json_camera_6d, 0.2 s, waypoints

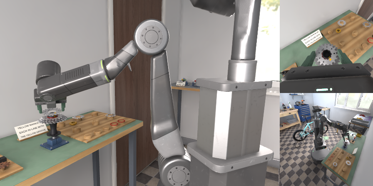R -370 68 855, -28 59 76, 92 -7 40, 75. Base. Camera 381, 0 -98 -19
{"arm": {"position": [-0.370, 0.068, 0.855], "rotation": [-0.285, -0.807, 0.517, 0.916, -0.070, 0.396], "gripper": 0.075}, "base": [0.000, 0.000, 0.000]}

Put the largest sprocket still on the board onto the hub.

{"arm": {"position": [-0.371, 0.074, 0.857], "rotation": [-0.277, -0.812, 0.514, 0.919, -0.068, 0.388], "gripper": 0.066}, "base": [0.000, 0.000, 0.000]}
